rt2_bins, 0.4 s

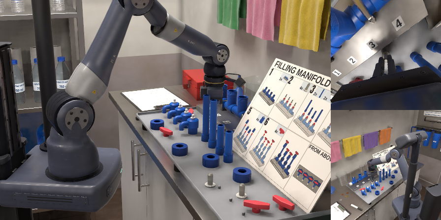R 450 283 83, -1 0 -100, 9 -100 0, 12. Base. Camera 473 -1126 580, -12 94 -31, 99 13 -1

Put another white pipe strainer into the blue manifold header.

0 136 148 174 128 128 128 254 128 128 128
